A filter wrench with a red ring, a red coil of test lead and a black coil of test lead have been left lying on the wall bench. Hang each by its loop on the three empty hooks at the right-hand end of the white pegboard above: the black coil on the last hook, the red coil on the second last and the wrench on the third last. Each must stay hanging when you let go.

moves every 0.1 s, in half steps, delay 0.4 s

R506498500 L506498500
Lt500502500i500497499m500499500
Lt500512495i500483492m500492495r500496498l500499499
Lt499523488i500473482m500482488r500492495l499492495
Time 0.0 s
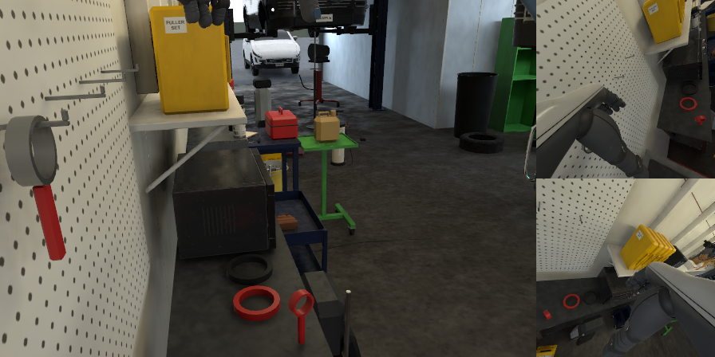C520 R561478534500600501419499558136t521485675i530648677m506649678r482650673l460647646e672451585 L496491403500600500581500441136t521515675i530352677m506351678r482350673l460353646e582498324

Lt501530480i500471475m500474481r500474481l499484489
Lt502524480i500481480m500475480r500470478l497474478
Lt499514487i500491490m500487487r500476479l497476476
Lt498505493i500495494m500492490r500490488
Lt499502497i500498496m500495494r500496494
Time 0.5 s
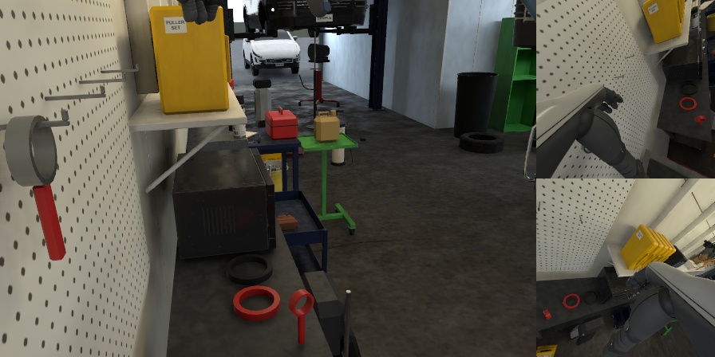C520 R561478534500600501419500558136t521485675i530648677m506649678r482650673l460647646e672451585 L496491403500600500581500441136t521539663i530326661m506333666r482338665l460346641e582498324

Lt500500499i500501500m500499499r500501501l499498497
L508512508t500496502i500507507m500505506r500505506l502506507
L509536518500498500500t500492505i500510510m500509510r500509509
L512564531t500491509i500510510m500510510r500506506l501505505
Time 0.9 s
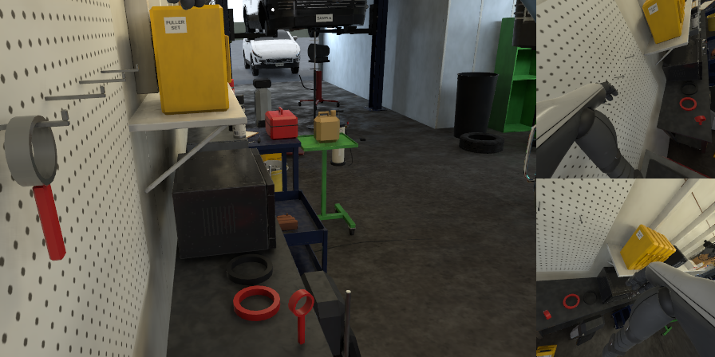C520 R561478534500600501419500558136t521485675i530648677m506649678r482650673l460647646e672451585 L496491403500600500581500441136t521552649i530316649m506317650r482315644l457324621e582498324

L514586539500498500500t501495506i500504505m500505505r500506505
L516598545500498500500t500497505i500503503m500503503r500505504
L516604547500496500500t500497503i500501500m501500500
L516598545t500495502i500503501m500502500
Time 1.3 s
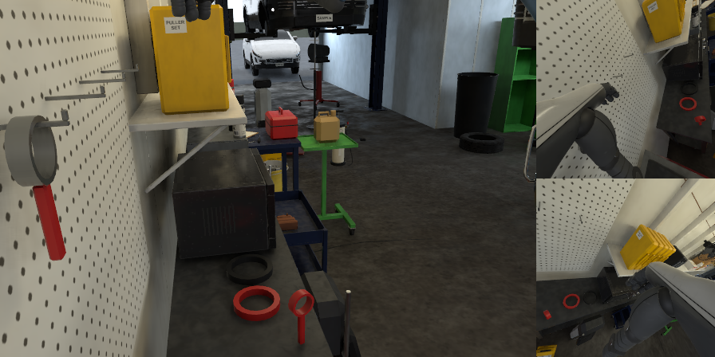C520 R561478534500600501419499558136t521485675i530648677m506649678r482650673l460647646e672451585 L497496405500600500581500442136t521546653i530324656m506323657r482322651l459330628e581500324

L516588543500498500500t500501500i500500501m500501501r500500501l499496496
Re488502495 L514580539t500499500i500500501m500501500e442616539
L516590541498498498500t500495503i500503501m500502501
L518602543t500501500i500500499m500500501
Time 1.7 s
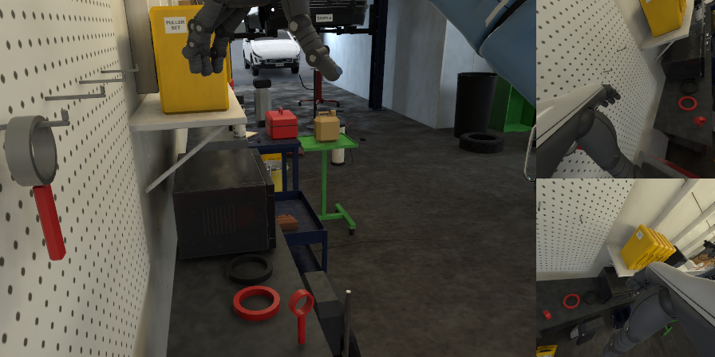C520 R561478534500600501419500558136t521485675i530648677m506649678r482650673l460647646e672451585 L499516415499600501583501444136t521541660i530328660m506327661r482327656l460335632e574519323

L520604547498498498500t500501500i500501500m500499500
L518602547t500498501i500502501m500501500
L515602551498498500500t500501499i500499500m500499500
L513600555498496500500t500501499m500499500
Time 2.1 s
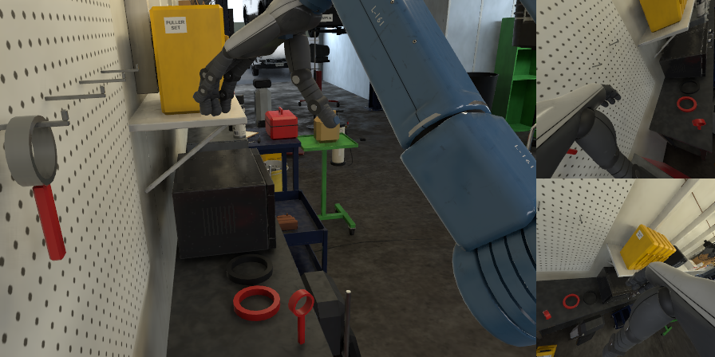C520 R561478535500600501419500558136t521485675i530648677m506649678r482650673l460647646e672451585 L500538425499600502584501446136t521537662i530331661m506329662r482327656l460334631e559553333

L511598557
L509596561500496500500t500502500
L507594566500496500500t500502500
L504590570502496500500t500501500
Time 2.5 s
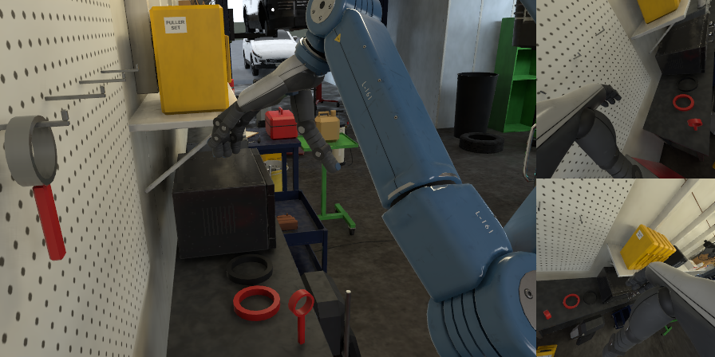C520 R561478534500600501419500558136t521485675i530648677m506649678r482650673l460647646e672451585 L503557434500600500585500448136t521538662i530330661m506328662r482327656l460334631e559565337

L504588572502496502500t500499500
L502584576502496502500t500499500
L500582580502496502500
L498578584502496502500
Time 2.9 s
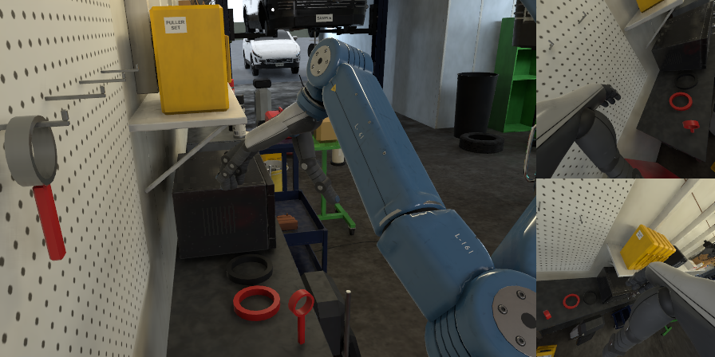C520 R561478534500600501419499558136t521485675i530648677m506649678r482650673l460647646e672451585 L503579448501600499587499451136t521541661i530329661m506327662r482327656l460334631e558574341

L496574586502494502500
L494570590502494502500
L491566594502494502500
L489562598502496502500
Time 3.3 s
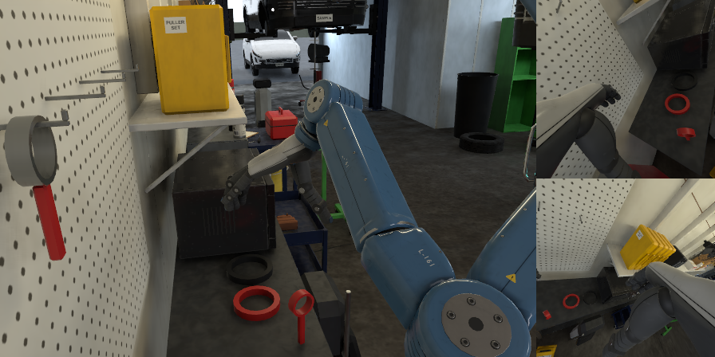C520 R561478534500600501419499558136t521485675i530648677m506649678r482650673l460647646e672451585 L503597464501600499589499454136t521539662i530329661m506327662r482327656l460334631e554586353

L487556601502496502500
L485550601502494502500
L483544603502494504500
L481540605502494504500
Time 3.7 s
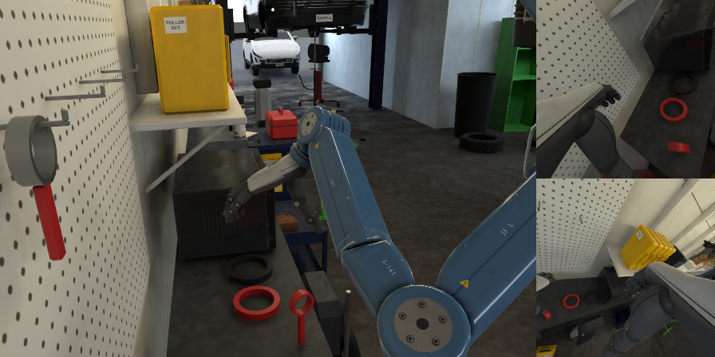C520 R561478534500600501419499558136t521485675i530648677m506649678r482650673l460647646e672451585 L500610480501600499590499457136t521539662i530329661m506327662r482327656l460334631e551596366

L479536609502494502500
L477532609502494502500
L474528611502494504500
L474526611502494504500
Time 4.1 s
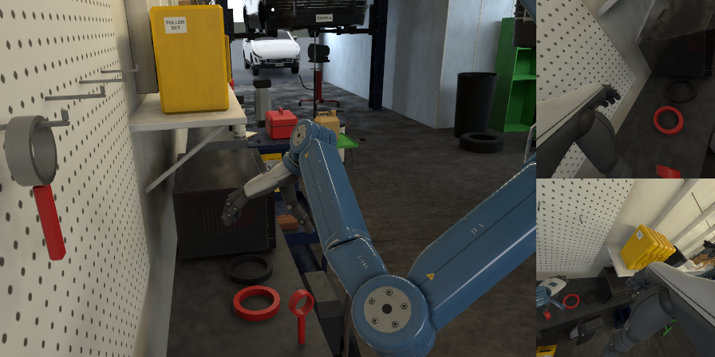C520 R561478535500600501419499558136t521485675i530648677m506649678r482650673l460647646e672451584 L497621501501600499592499460136t521539662i530329661m506327662r482327656l460334631e548605386

L476524611502494504500
L477526609504494504500
L476526611504494504500
L475526609502494504500
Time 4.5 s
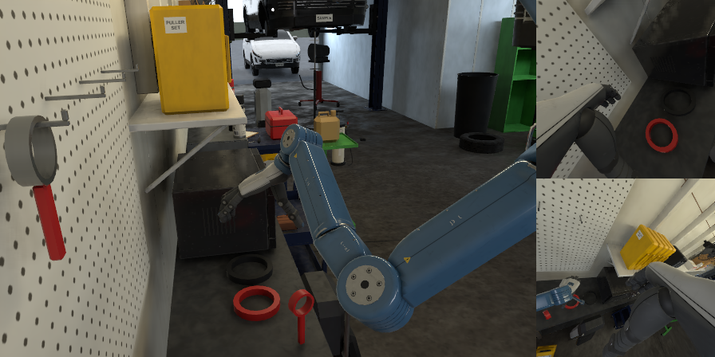C520 R561478534500600501419499558136t521485675i530648677m506649678r482650673l460647646e672450584 L491629524502600499593498464136t521539662i530329661m506327662r482327656l460334631e546609409

L477528607502494506500e507478606
L477536603504494506500
L479546595
L482556585504496504500
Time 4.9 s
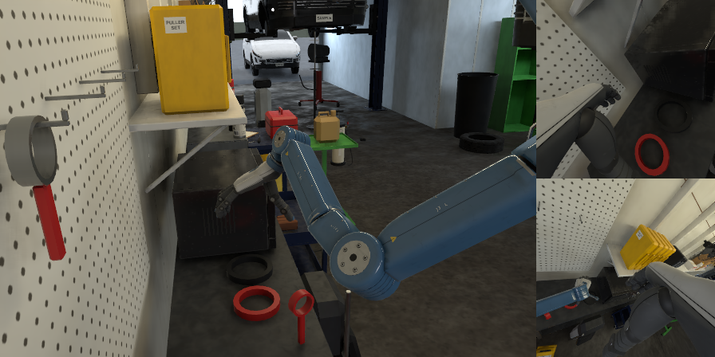C520 R561478535500600501419499558136t521485675i530648677m506649678r482650673l460647646e672450584 L486635546502600499595497468136t521539662i530329661m506327662r482327656l460334631e547609431

L484566573
L487574561504496506500
L492580548
L494578538
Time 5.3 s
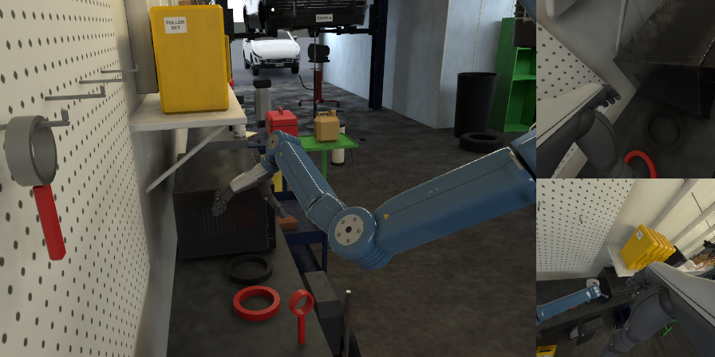C520 R561478535500600501419499558136t521485675i530648677m506649678r482650673l460647646e672450584 L480645567502600499596498471136t521539662i530329661m506327662r482327656l460334631e549605452

L495568524
L497550514
L500526504
L502506500502498502500
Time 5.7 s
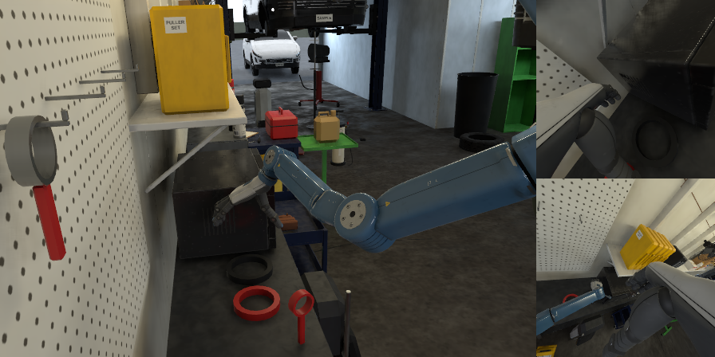C520 R561478535500600501419499558136t521485675i530648677m506649678r482650673l460647646e672450584 L478661579502600499596498472136t521539662i530329661m506327662r482327656l460334631e554603466

hold
L500496496
L500498496
R504508498e492514502 L502506496e497494512
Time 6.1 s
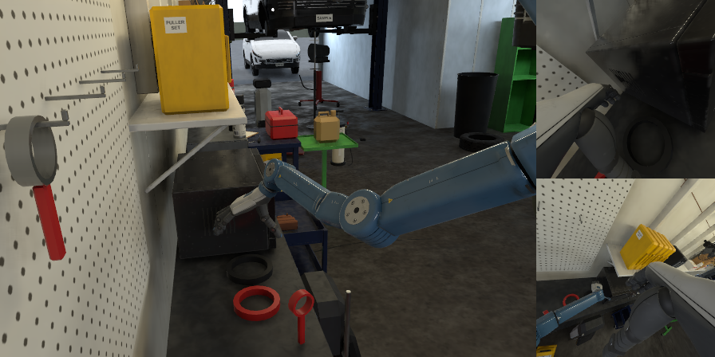C520 R561478535500600501419499558136t521485675i530648677m506649678r482650673l460647646e672450584 L477671583500600500596500473136t521539662i530329661m506327662r482327656l460334631e558604472

R504524498e492530502 L502522498e497508512
R502540498e490546503 L502540498e501526514
R502550500e490554505 L502550498e505536518
R502554500e490554507 L504552498e505538516
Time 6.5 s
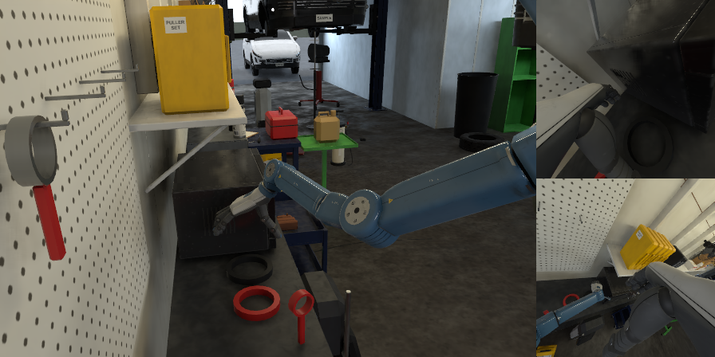C520 R562478535500600501419499558136t521485675i530648677m506649678r482650673l460647646e672450584 L477671583500600500596500473136t521539662i530329661m506327662r482327656l460334631e558604472

R504548498e492552506 L504546498e503536516
R504540496e490550501 L504540498e503534514
R506538496e490550501 L502536496e501532516
R504532496e490546500 L502530496e499532514
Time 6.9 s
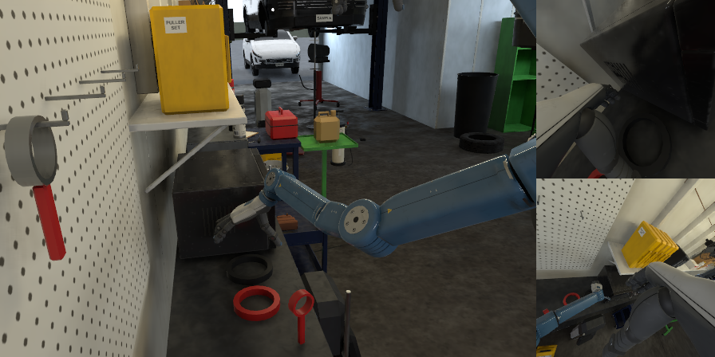C520 R561487535500600501419499558136t521485675i530648677m506649678r482650673l460647646e672457584 L477680583500600500596500473136t521539662i530329661m506327662r482327656l460334631e558610472

R504518496e490534498 L502516498e499520514
hold
hold
hold
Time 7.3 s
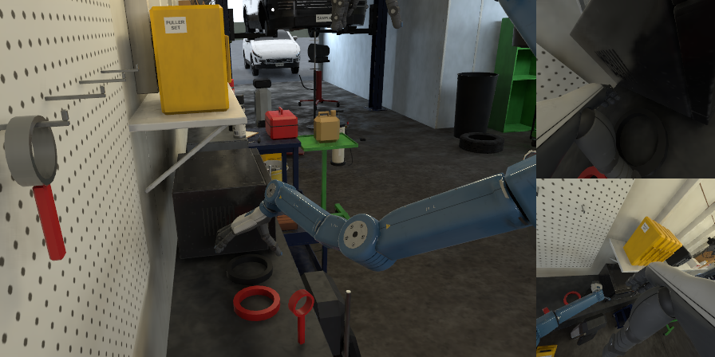C520 R562497535500600501419499558136t521485675i530648677m506649678r482650673l460647646e672467585 L477689582500600500596500473136t521539662i530329661m506327662r482327656l460334631e558619472

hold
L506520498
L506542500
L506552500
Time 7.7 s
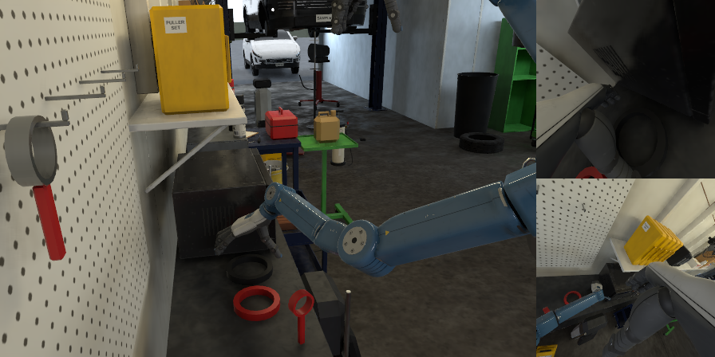C520 R562498535500600501419499558136t521485675i530648677m506649678r482650673l460647646e672470584 L477690583500600500596500473136t521539662i530329661m506327662r482327656l460334631e557623472

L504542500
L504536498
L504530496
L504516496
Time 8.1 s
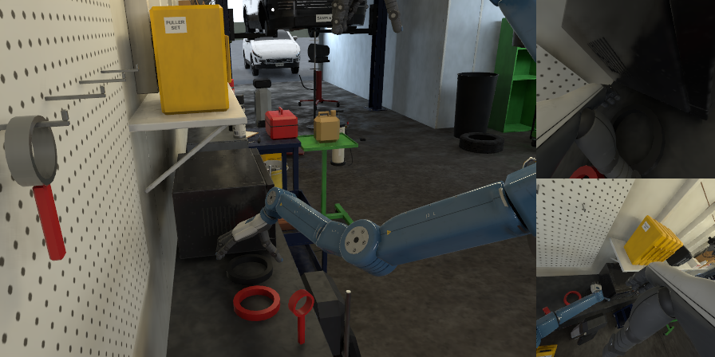C520 R562498535500600501419499558136t521485675i530648677m506649678r482650673l460647646e672470584 L477696583501600500596499473136t521539662i530329661m506327662r482327656l460334631e559623473

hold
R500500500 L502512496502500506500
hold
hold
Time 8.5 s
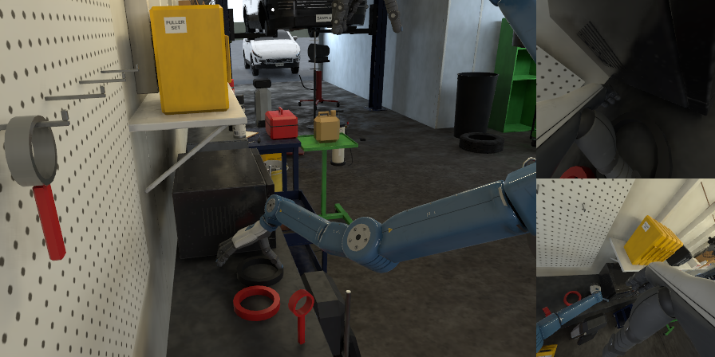C520 R562498535500600501419499558136t521485675i530648677m506649678r482650673l460647646e672470584 L478702583502600499596497473136t521540661i530329661m506327662r482327656l460334631e561623477

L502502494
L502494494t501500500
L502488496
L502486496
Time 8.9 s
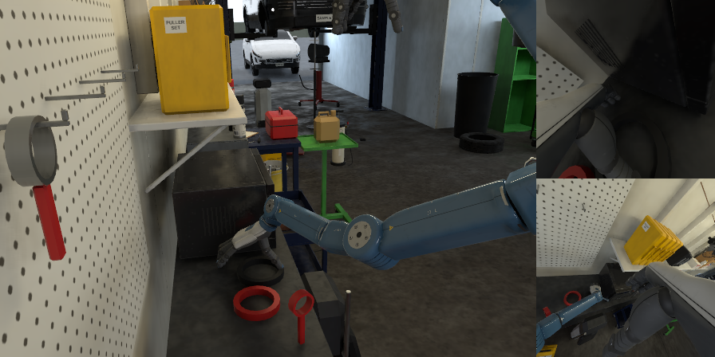C520 R562498535500600501419499558136t521485675i530648677m506649678r482650673l460647646e672470584 L478703583503600499596497473136t521540661i530329661m506327662r482327656l460334631e561622478

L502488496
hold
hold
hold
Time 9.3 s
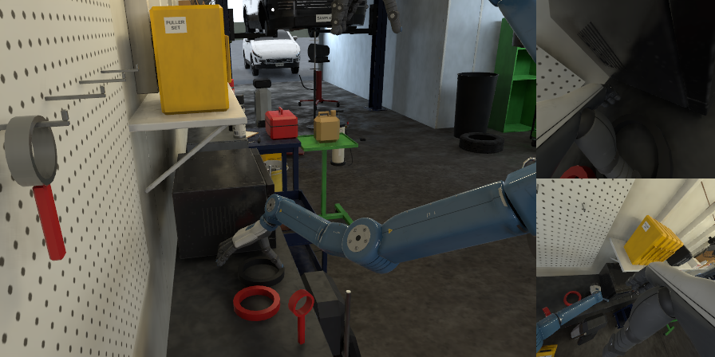C520 R561498535500600501419500558136t521485675i530648677m506649678r482650673l460647646e672470584 L477702583501600500596499473136t521540661i530329661m506327662r482327656l460334631e561624476

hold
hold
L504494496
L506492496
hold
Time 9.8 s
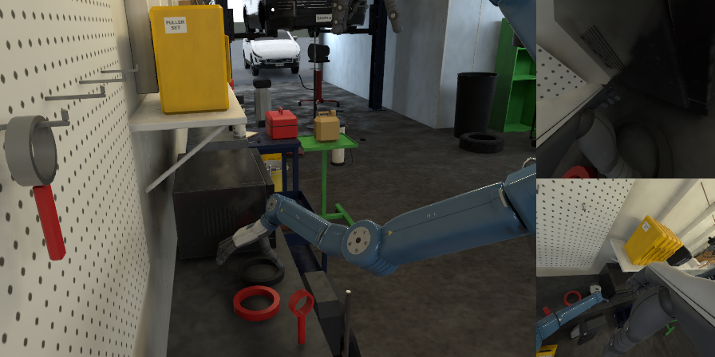C520 R562498535500600501419499558136t521485675i530648677m506649678r482650673l460647646e672470584 L477701583500600500596500473136t521539661i530329661m506327662r482327656l460334631e561624475

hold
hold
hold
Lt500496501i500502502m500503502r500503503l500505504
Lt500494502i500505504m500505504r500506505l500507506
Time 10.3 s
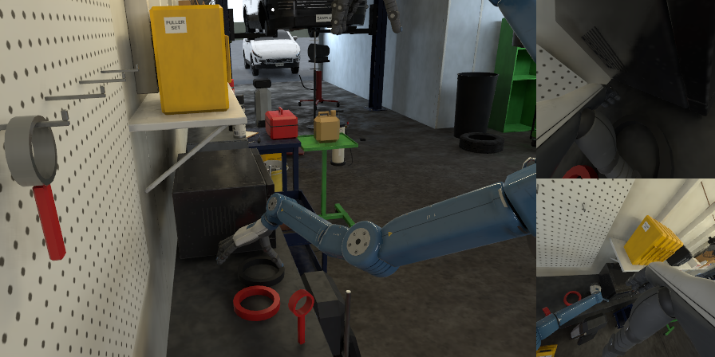C520 R561498535500600501419500558136t521485675i530648677m506649678r482650673l460647646e672470584 L478700583500600500596500473136t521539661i530329661m506327662r482327656l460334631e560625474

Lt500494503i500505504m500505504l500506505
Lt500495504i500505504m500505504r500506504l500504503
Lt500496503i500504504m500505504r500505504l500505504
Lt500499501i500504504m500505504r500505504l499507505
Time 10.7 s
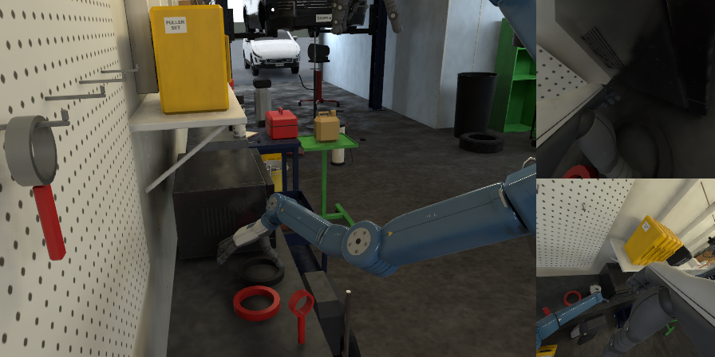C520 R562498535500600501419499558136t521485675i530648677m506649678r482650673l460647646e672470584 L478700583500600500596500473136t522535663i530330662m506329663r482329658l460339636e560625474

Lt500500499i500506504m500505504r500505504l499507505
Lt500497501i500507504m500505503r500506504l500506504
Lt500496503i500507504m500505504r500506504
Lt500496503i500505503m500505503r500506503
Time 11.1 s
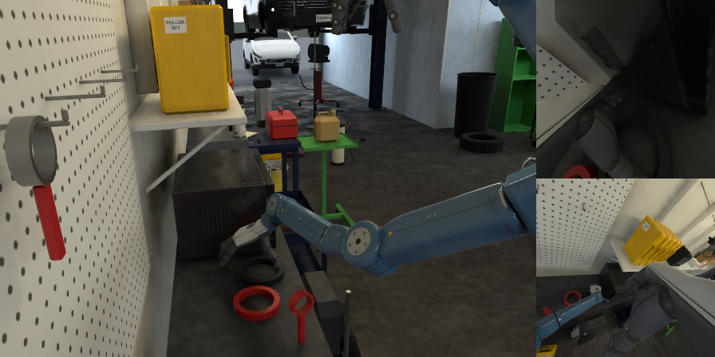C520 R562498535500600501419500558136t521485675i530648677m506649678r482650673l460647646e672470584 L478700583500600500596500473136t521529667i530336667m506336668r482336664l461348643e560625474

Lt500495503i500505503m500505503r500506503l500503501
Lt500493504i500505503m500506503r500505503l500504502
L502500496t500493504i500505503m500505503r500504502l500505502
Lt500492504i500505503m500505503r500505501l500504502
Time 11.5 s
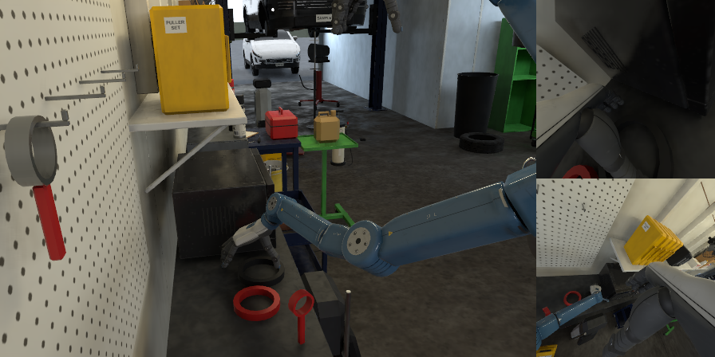C520 R562498535500600501419499558136t521485675i530648677m506649678r482650673l460647646e672470584 L478700583500600500596500473136t522528668i530344673m506342673r482343669l461356648e560625474

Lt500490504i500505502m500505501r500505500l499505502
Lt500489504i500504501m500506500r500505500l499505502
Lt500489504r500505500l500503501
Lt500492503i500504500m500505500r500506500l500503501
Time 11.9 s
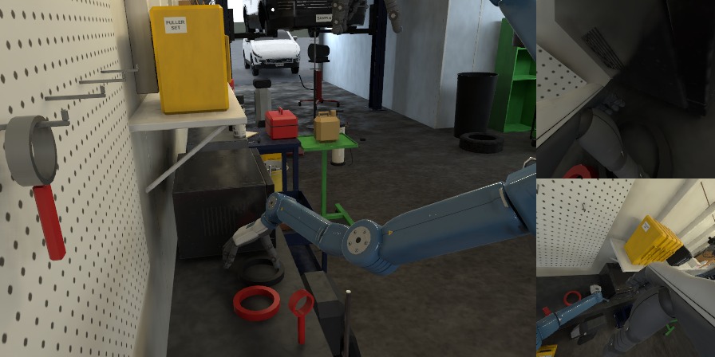C520 R562498535500600501419499558136t521485675i530648677m506649678r482650673l460647646e672470584 L478700583501600500596499473136t522525671i530351677m506350678r482351672l462367653e560624475

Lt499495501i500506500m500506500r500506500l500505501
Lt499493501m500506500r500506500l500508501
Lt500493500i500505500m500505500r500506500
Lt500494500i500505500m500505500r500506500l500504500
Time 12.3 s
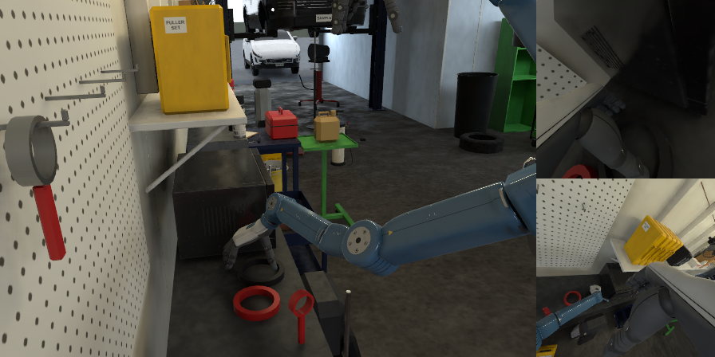C520 R561498535500600501419500558136t521485675i530648677m506649678r482650673l460647646e672470584 L478700583501600500596499473136t522515675i529355678m506356678r483357672l461371654e560624475

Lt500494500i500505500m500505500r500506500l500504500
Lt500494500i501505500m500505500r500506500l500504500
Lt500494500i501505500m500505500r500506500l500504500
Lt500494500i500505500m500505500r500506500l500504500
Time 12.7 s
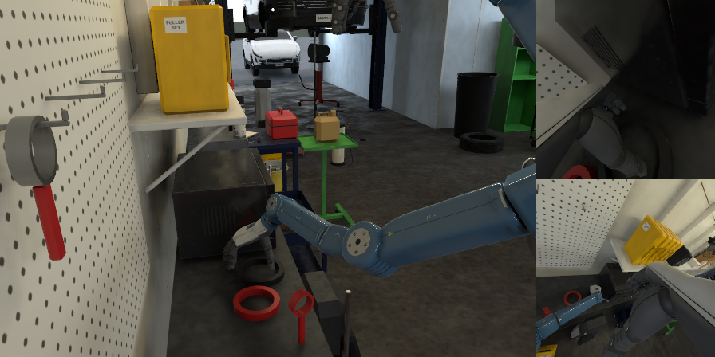C520 R562498535500600501419500558136t521485675i530648677m506649678r482650673l460647646e672470584 L478700583500600500596500473122t521506676i529363678m506363678r483365672l461379655e560625474

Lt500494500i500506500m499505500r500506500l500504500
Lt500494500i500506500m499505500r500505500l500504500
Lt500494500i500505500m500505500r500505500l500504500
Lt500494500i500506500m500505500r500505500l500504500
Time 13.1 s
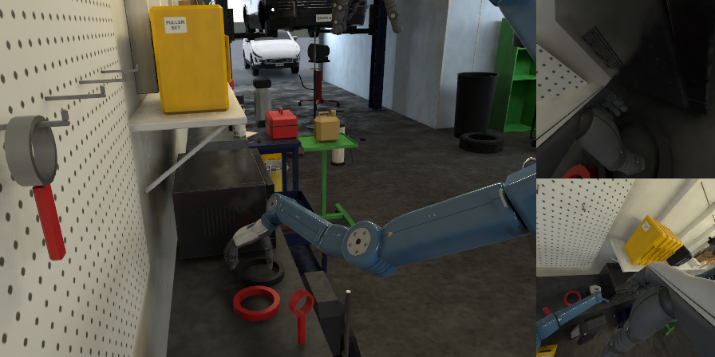C520 R562498535500600501419499558136t521485675i530648677m506649678r482650673l460647646e672470584 L478700583500600500596500473107t521499676i530370678m506370678r483373672l461385655e560625474

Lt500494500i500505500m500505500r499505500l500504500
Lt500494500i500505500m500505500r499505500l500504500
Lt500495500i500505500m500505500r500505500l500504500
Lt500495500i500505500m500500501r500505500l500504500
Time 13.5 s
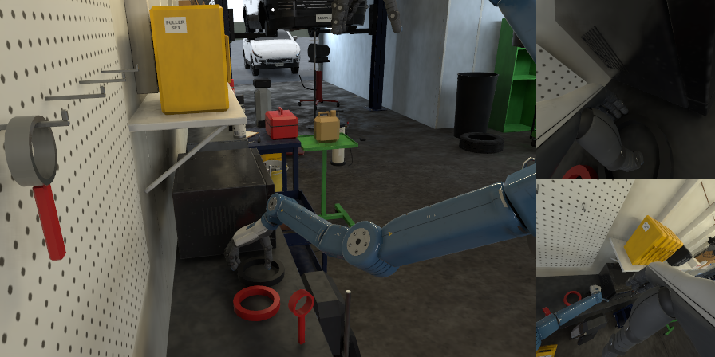C520 R562498535500600501419500558136t521485675i530648677m506649678r482650673l460647646e672470584 L478700583500600500596500473093t521491676i530377678m506376678r483380672l461390655e560625474

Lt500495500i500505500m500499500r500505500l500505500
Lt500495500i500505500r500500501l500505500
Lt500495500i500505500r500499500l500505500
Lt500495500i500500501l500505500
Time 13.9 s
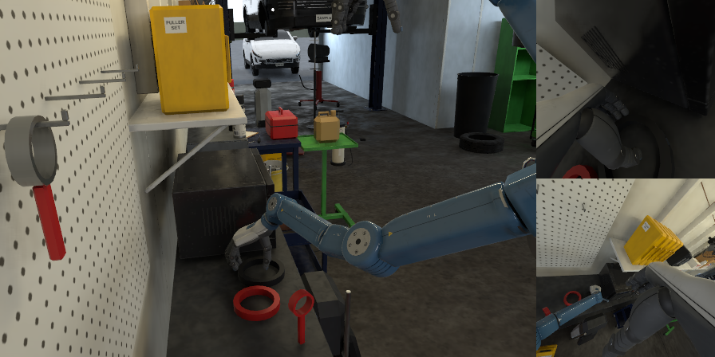C520 R561498535500600501419499558136t521485675i530648677m506649678r482650673l460647646e672470584 L478700583500600500596500473079t521483676i530385678m506381678r482387672l461396655e560625474

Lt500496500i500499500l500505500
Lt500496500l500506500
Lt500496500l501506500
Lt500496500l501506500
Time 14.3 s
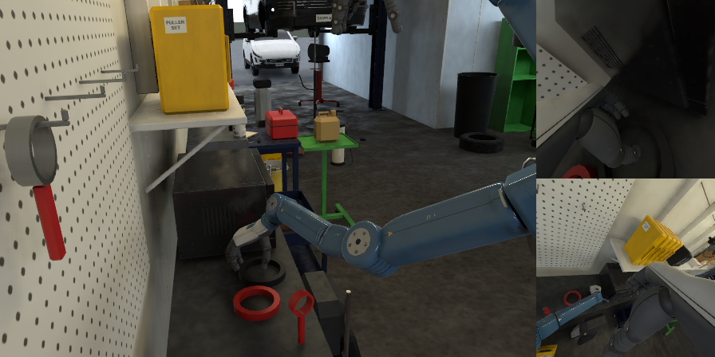C520 R561498535500600501419500558136t521485675i530648677m506649678r482650673l460647646e672470584 L478700583500600500596500473072t521478676i530389678m506380678r482387673l461402655e560625474

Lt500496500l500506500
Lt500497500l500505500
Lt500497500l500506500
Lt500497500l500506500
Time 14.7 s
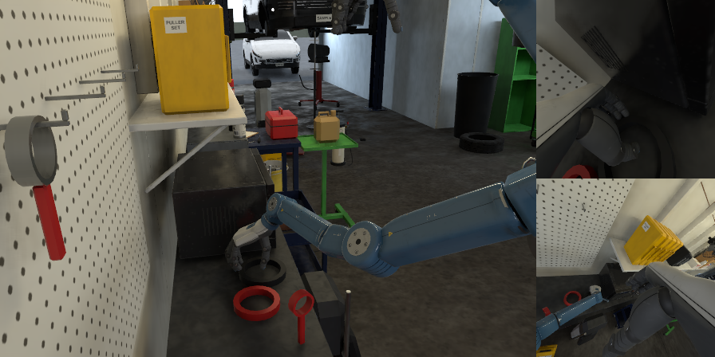C520 R562498535500600501419499558136t521485675i530648677m506649678r482650673l460647646e672470584 L478700583500600500596500473068t522473676i530388678m506380678r482387672l461409655e560625474

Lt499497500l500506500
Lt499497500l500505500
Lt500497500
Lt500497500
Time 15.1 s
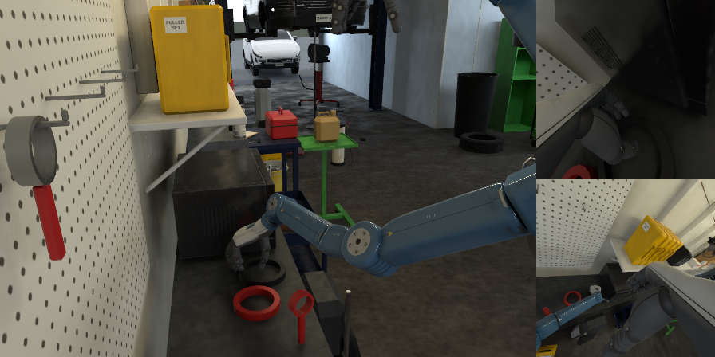C520 R561498535500600501419500558136t521485675i530648677m506649678r482650673l460647646e672470584 L478700583500600500596500473064t522469677i530388678m506380678r482387672l461417655e560625474

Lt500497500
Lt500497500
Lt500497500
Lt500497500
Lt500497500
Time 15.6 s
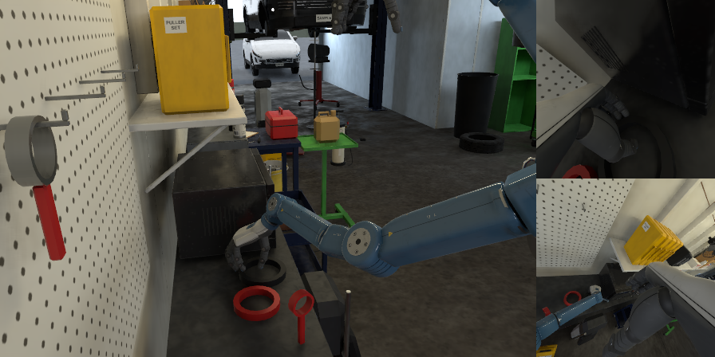C520 R562498535500600501419499558136t521485675i530648677m506649678r482650673l460647646e672470584 L478700583500600500596500473059t521465677i530388678m506380678r482387672l461423655e560625474

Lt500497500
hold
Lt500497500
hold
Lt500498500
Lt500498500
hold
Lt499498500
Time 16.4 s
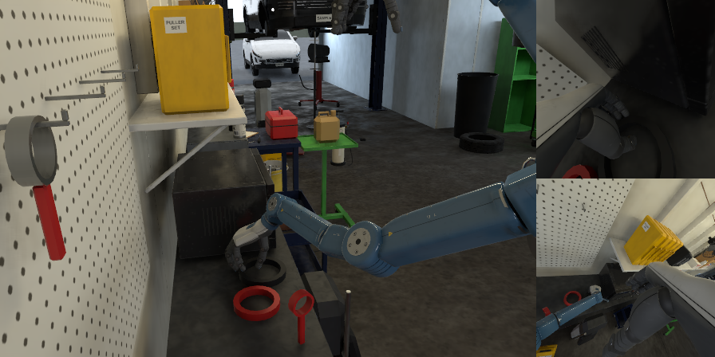C520 R562498535500600501419500558136t521485675i530648677m506649678r482650673l460647646e672470584 L478700583500600500596500473051t522456677i530388678m506380678r482387672l461423655e560625474

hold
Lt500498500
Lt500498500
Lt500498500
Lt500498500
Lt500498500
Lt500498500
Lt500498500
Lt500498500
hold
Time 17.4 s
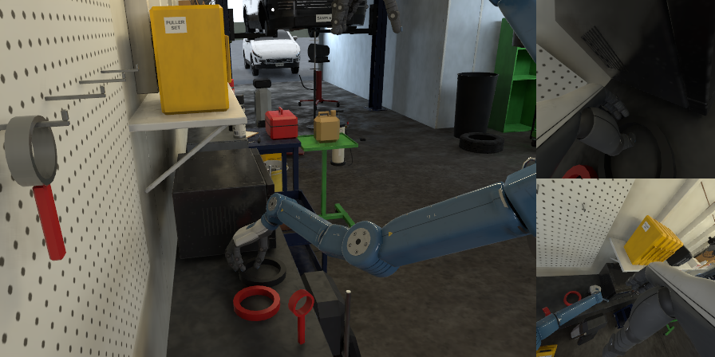C520 R562498535500600501419500558136t521485675i530648677m506649678r482650673l460647646e672470584 L478700583500600500596500473046t522451676i530388678m506380678r482387672l461423655e560625474

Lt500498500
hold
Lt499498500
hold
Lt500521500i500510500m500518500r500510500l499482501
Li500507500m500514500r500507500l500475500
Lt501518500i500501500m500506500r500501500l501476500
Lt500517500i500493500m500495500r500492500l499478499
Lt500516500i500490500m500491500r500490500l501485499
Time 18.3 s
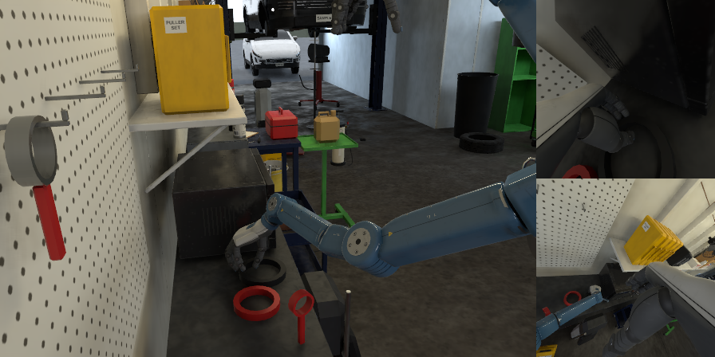C520 R562498535500600501419500558136t521485675i530648677m506649678r482650673l460647646e672470584 L478700583500600500596500473043t521452677i530390678m506384678r482389673l460418656e560625474

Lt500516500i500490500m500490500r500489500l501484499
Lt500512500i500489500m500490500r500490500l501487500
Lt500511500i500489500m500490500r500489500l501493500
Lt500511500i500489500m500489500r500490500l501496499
